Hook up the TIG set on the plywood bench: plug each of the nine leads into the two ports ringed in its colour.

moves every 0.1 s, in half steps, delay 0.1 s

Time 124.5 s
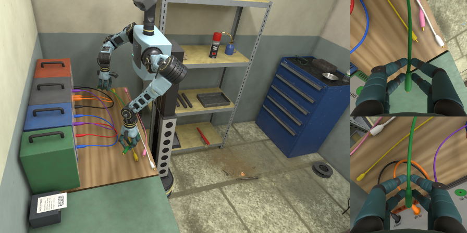C537 R411720606499600500481500402004t519490630i519510630m481513631r481488631e408672684 L469728483500600498594500467004t518511630i519491630m481487631r481512631e515611477

R476444375500446500500t500522487i500468478m500464476r500536476e433476363 L444504478499554501500
R474466369500444500500t500517492i500475486m500472485r500529484e448474365 L441510478499556501500
R473486372499446501500t500515493i500477488m500474486r500527486e469482373 L441518478499556501500
R474518390499456501500t500518490i500473484m500470482r500531482e488492399 L439532478499554501500
R476548418497468500500t500521489i500470481m500466479r500535479 L439542478499554501500
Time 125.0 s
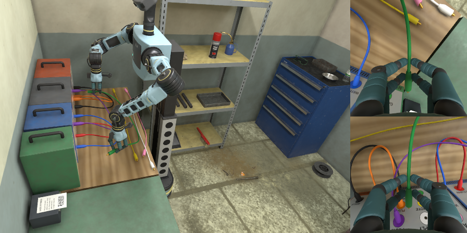C537 R405711577498600501523501403004t519490630i519510630m481513631r481487631e395670654 L456731477499600499572500430004t518511630i519491630m481487631r481512631e514623474

R479574454497482500500t500523486i500466477m500463475r500538474 L439552478499550501500
R481590480t500526484i500463473m500460471r500541470 L440556479499544501500
R483598497t500527483i500462471m500459469r500542468 L443552482499534501500
R484600504 L445544482497524503500
R486600505e525536504 L450534484496516501500
